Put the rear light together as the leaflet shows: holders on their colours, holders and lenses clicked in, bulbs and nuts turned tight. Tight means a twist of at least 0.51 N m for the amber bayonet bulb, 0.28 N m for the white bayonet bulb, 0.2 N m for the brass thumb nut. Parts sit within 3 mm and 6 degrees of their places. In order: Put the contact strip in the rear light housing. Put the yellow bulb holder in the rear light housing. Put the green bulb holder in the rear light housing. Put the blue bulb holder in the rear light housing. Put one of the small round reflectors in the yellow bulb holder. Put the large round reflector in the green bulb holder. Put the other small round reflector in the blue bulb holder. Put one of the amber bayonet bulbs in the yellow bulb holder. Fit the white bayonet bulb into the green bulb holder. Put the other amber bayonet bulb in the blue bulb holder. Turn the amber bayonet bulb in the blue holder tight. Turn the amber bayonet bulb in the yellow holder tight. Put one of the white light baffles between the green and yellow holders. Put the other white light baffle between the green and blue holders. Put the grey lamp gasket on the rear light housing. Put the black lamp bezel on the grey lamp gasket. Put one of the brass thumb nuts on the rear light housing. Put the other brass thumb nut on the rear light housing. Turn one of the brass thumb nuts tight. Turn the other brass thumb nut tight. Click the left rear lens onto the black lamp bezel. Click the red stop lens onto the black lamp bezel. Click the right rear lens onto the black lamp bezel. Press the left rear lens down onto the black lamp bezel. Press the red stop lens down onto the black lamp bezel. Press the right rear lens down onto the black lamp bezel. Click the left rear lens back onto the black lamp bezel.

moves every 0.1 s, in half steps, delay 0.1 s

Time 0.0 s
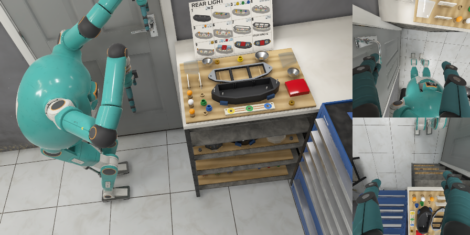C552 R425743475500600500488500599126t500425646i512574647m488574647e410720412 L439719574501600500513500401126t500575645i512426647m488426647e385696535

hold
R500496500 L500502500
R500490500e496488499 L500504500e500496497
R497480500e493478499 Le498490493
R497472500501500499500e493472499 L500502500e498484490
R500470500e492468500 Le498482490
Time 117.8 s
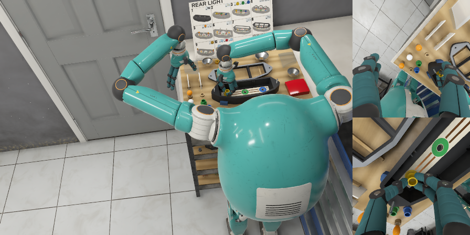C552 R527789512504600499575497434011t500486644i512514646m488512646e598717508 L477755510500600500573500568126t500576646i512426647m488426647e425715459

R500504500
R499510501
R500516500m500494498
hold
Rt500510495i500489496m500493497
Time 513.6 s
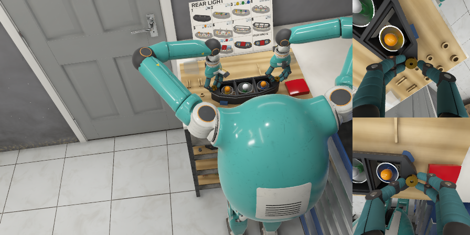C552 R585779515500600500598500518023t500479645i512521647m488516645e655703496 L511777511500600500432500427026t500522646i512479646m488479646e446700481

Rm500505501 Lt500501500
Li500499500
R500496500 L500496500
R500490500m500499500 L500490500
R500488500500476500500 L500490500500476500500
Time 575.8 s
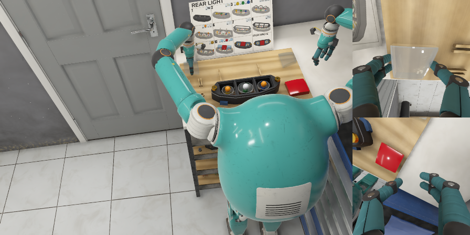C552 R631760520500600499578500563036t500473645i512526647m488526647e682703467 L484791564499600501507501400077t500548646i512454647m488454647e461717495

Lt500492500i500510500m500510500
Lt500476497i500521498m500521498
Lt500462491i500531494m500531494
Lt500465493i500528495m500528495
Lt500468494m500527495
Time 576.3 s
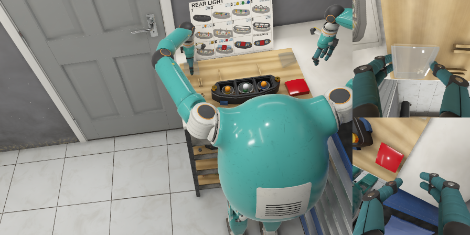C552 R631760520500600499578500563036t500473645i512526647m488526647e682703467 L484791564499600501507501400072t500547646i512457647m488458647e461717495

Lt500472495i500524496m500524496
Lt500475497i500522497m500522497
Lt500478497i500520497m500520497
L500488500t500479498i500519498m500518498
L500468500t500480498i500518498
L500448500t500480498m500517498
L500436500
L501428499t500481498i500517498
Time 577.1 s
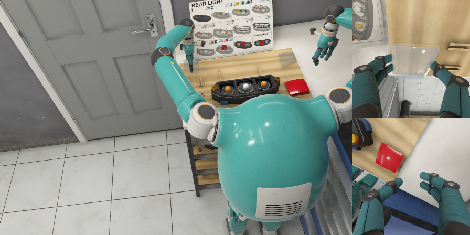C552 R631760520500600499578500563036t500473645i512526647m488526647e682703467 L484785564499600501507501400073t500548646i512457647m488458647e460714494

L504428496e504458493
L519438480
L538454453
L552472433
L561488423m500516498
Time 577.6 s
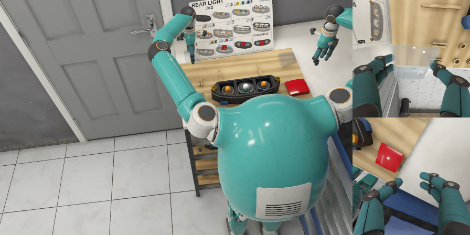C552 R631760520500600499578500563036t500473645i512526647m488526647e682703467 L489768559499600501507501400073t500548645i512457647m488458647e459703491

L565498421i500516498
L564500420497500500500t500481498
L565498421e498476487
L564498420e503478491
L565498419e507480496
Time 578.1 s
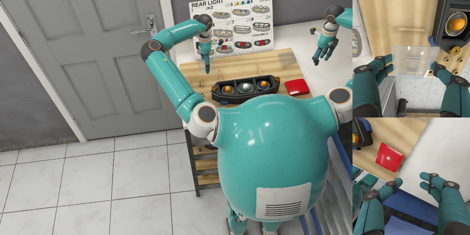C552 R631760520500600499578500563036t500473645i512526647m488526647e682703467 L506766538499600501507501400073t500548645i512457647m488458647e454696485

L565502419e513484501
L563504424e519484504
L560512427e523488508
L545526443e522498512
L523542470e513512515
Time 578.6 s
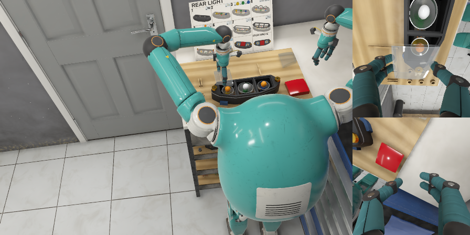C552 R631760520500600500578500563036t500473645i512526647m488526647e682702467 L524767516499600501507501400073t500548645i512457647m488458647e459691486

L507538490t500482498m500515498
L501518499499500499500
L501502501499500499500
hold
hold
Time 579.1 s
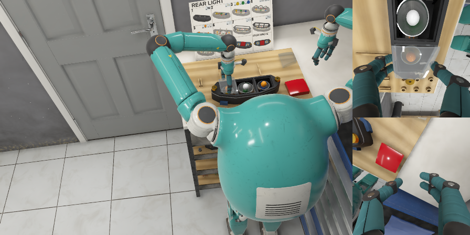C552 R631760520500600500578500563036t500473645i512526647m488526647e682703467 L527774512500600500507500400073t500548645i512458647m488458646e461694488

Lt500483499i500514498m500514498
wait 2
L500500500499502501500m500513499
L499500501497502503500
L499502501497502506500
L497502500497504506500
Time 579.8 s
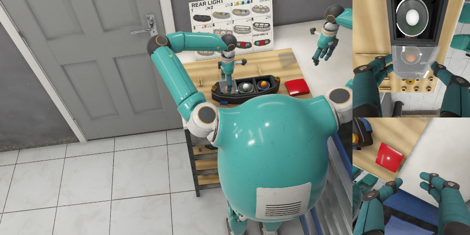C552 R631760520500600499578500563036t500473645i512526647m488526647e682703467 L527774512499600499506499400073t500548645i512458646m488458646e461694489

L499504501497504503500
L500506500497502503500
L500506500
L501506501
L503504503
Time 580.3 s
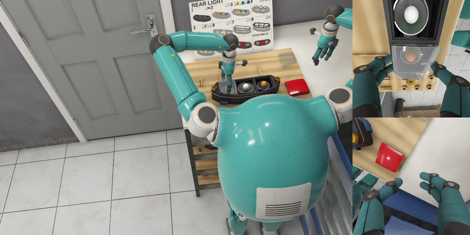C552 R631760520500600499578500563036t500473645i512526647m488526647e682703467 L527776512495600497504497400073t500548645i512458646m488458646e463694490

L503502503
L503500503
L503500503501500499500
hold
L501502501503500497500
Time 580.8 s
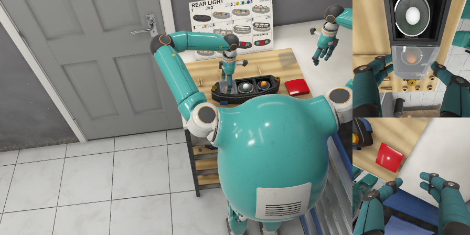C552 R631760520500600500578500563036t500473645i512526647m488526647e682703467 L527776513495600497504497400073t500548645i512458646m488458646e464695490

L500504500505500494500
L500504500505500494500
L500504500505500494500
L500504497505500494500t500484500i500513499m500512499
L500504497504500496500
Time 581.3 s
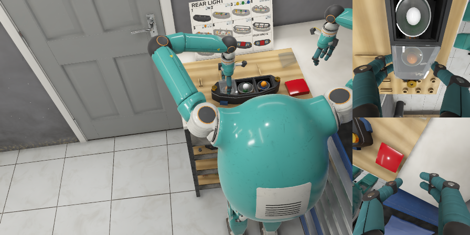C552 R631760520500600500578500563036t500473645i512526647m488526647e682703467 L527777513499600501504501400073t500549645i512458646m488459646e461695489

L500504497503500497500i500512499
Lt500482499i500513499
Lt500481499i500514499m500513499
L500500500m500514498
hold
Li500515498
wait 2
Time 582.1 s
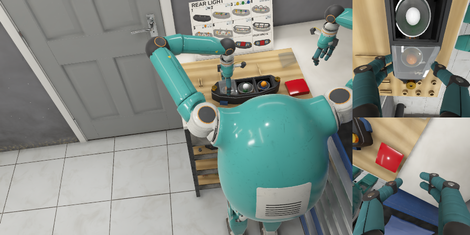C552 R631760520500600499578500563036t500473645i512526647m488526647e682703467 L527778513501600503504503400073t500549646i512458646m488458646e459695488

L500504500
L500508500
L500510500
L500510500
hold
Lt500483499i500513499m500513499
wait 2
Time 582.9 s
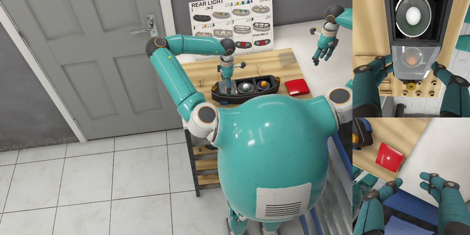C552 R631760520500600499578500563036t500473645i512526647m488526647e682703467 L527778513501600503504503400073t500549646i512458646m488459646e459696488

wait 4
L500506500
L500502500
L500498500
L500494500
R500500500 L500490500
L500488500t500481498i500515498m500514498
L500490500
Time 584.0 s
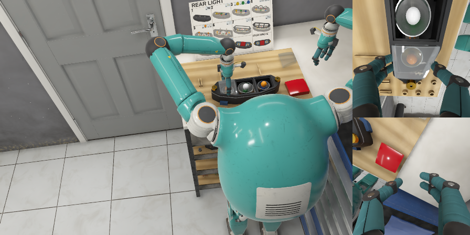C552 R631760520500600500578500563036t500473645i512526647m488526647e683703467 L527778513501600503504503400074t500548646i512458647m488458646e459696488

hold
hold
hold
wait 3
L500502500t500491500i500507500m500507500
L500504500t500499500i500500501m500500501
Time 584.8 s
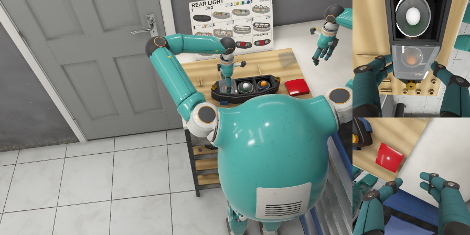C552 R631760520500600500578500563036t500473645i512526647m488526647e682703467 L527777513501600503504503400073t500548646i512458647m488458646e459695488

L500506500t500501500i500498500m500498500
L500506500t500503500i500498500m500498500
L501504499t500504500i500497499m500497499
Lt500506500i500493500m500492500
Lt500504500
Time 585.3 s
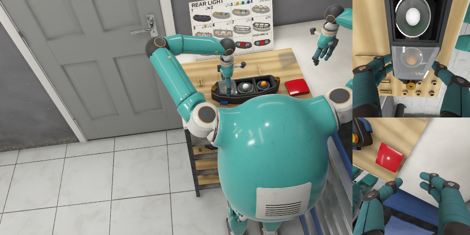C552 R631760520500600500578500563036t500473645i512526647m488526647e682703467 L527778513501600503504503400081t500552646i512454647m488455646e459696488

L500500500t500501500i500495500
L500488500t500498500e501490496
L500478500e500482492
L499474501
L499476499
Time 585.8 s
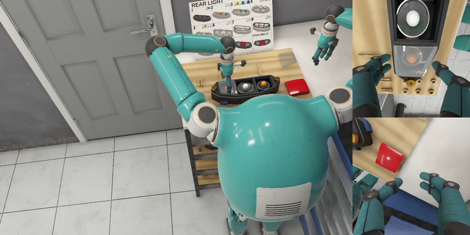C552 R631760520500600500578500563036t500473645i512526647m488526647e682703467 L527775512501600503504503400088t500553646i512448647m488448647e459694487

L500484500
hold
L500500500
hold
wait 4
R496506499500482500500t500492500i500509500m500508500 L480494501500496500500
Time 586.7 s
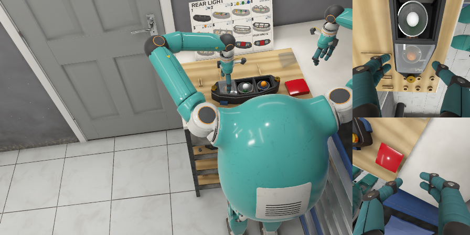C552 R631760520500600499578500563036t500473645i512526647m488526647e682703467 L527772512501600503504503400088t500553646i512448647m488448647e459692486

R490510496500464500500t500483500i500517500m500517500 L458488499500492500500
R483516495500446500500t500476500i500524500m500524500 L432484497500490500500
R479520494500434500500t500474500i500526500m500527500 L416480496499488501500
R476522494500428500500m500519499 L408476496499484501500e437492438
R477522495500424500500 L406474495499484501500
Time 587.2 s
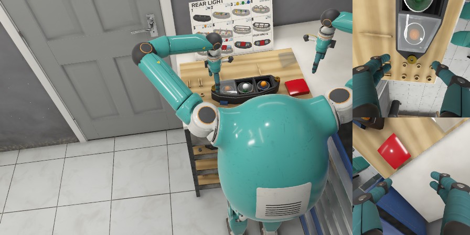C552 R628764519500600499543500590089t500446646i512552647m488553648e682704469 L511768512501600503514503401088t500553646i512448647m488448647e448692478

R479522494500422500500t500496500 L405474493497484500500
R477524492500422500500 L404478495496484502500
R477522492500422500500e495504511 L404476498497484503500
R479522494500422500500 L405476496499484501500
R479522494500422500500 L408476496499484501500
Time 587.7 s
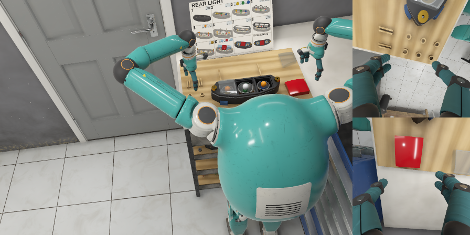C552 R621771517501600500470501596102t500440646i512558647m488559646e680707472 L484761510500600501529501404088t500553646i512448647m488448647e432693460

R477522492501422501500 L414478496499486501500
R477524495501424501500 L435494497497490500500
R479524494500424500500 L460510498499492501500e491502478
R479522494500422500500 L482512499
R479522494500422500500e492508514
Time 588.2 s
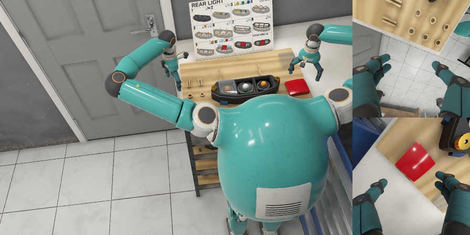C552 R615777515500600500414500551102t500440646i512558647m488559646e678710477 L466759509500600500539500408088t500553646i512448647m488448647e426696447

R479522494501426499500e492506514 L500500500
R480522495501432499500e492510514
R486528495500448500500e491514513
R490530496500466500500
R494520497500484500500
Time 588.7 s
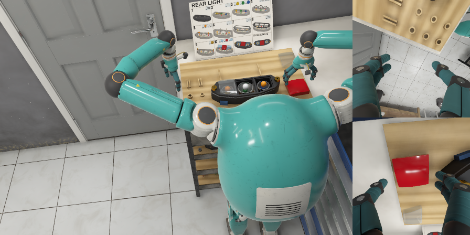C552 R610784514501600500400501493102t500440646i512558647m488559646e676713481 L466759509500600500539500408088t500553646i512448647m488448647e426696447

hold
hold
R500498500500500500500
hold
R501500501
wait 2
R501510499
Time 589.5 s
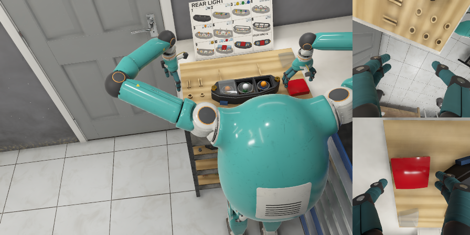C552 R610785514501600500401501488102t500440646i512558647m488559646e675715482 L466760509500600500539500408088t500553646i512448647m488448647e426696447

R501520496
R500526497
R500526500
R500522500
R500516500
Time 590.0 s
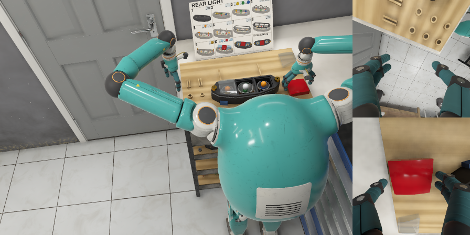C552 R610791513501600500401501488102t500440646i512558647m488559646e675717482 L466760509500600500539500408088t500553646i512448647m488448647e426696447

R500508500
hold
R500500500
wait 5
Rt500506500i500493500m500491500
Ri500490500m500489500
Rt500510500m500495500
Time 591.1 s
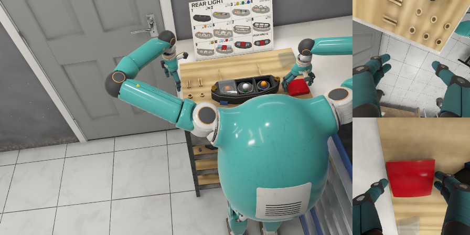C552 R610792513501600500401501488096t500442646i512555647m488555646e675718482 L466760509500600500539500408088t500553646i512448647m488448647e426696447

Rt500502500i500496500m500495500
Rt500498500i500501500
Rt500509501i500490500m500489500
Rt500526499i500479499m500479499
Rt500535496i500472497m500473497
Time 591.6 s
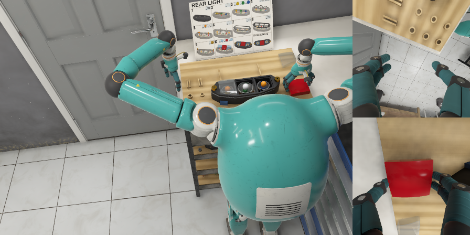C552 R610792513501600500401501488085t500446646i512548647m488548646e675718482 L466760509500600500539500408088t500553646i512448647m488448647e426696447

Rt500529497i500478498m500477498
Rt500527497m500478498
Rt500521499i500482499m500482499
Rt500515499i500486499m500486499
Rt500511500i500490500m500489500
R500488500t500507500i500493500m500492500
R500468500t500506501i500495500m500494500
R500448500t500505501i500496500m500495500
R500436500t500504500i500497500m500496500
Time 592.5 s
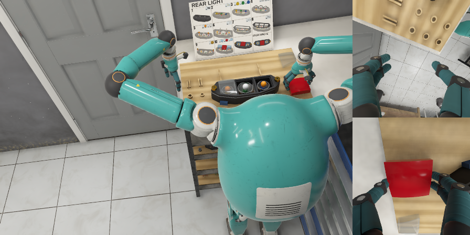C552 R610789514501600500401501488085t500446645i512547647m488547647e675717482 L466760509500600500539500408088t500553646i512448647m488448647e426696447

R494430500500506500500
R483430501497514500500t500506500
R458444499497532500500t500508501i500496500m500495500e471472525
R426468497500556500500
R405486496500572500500i500495500m500494500
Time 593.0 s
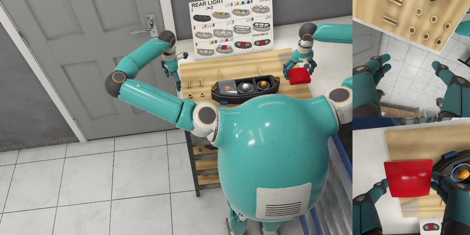C552 R606772513500600500400500501085t500445645i512547647m488547647e673709483 L466760509500600500539500408088t500553646i512448647m488448647e426696447

R397494496500576500500
R397498496500578500500t500509500i500494500m500493500
R397500496499580501500e411490551
R397502496499582501500t500508500e407486544
R398500495500580500500
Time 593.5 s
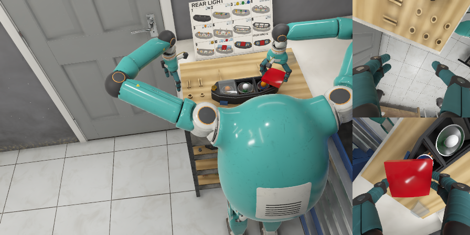C552 R578770513501600500425501567085t500446645i512548647m488547647e650707499 L466760509499600500539500408088t500553646i512448647m488448647e426696447

R398500495501580501500
R399502496501578501500i500495500m500494500
R421514497500562500500t500507501
R453530497500538500500
R482532499500516503500
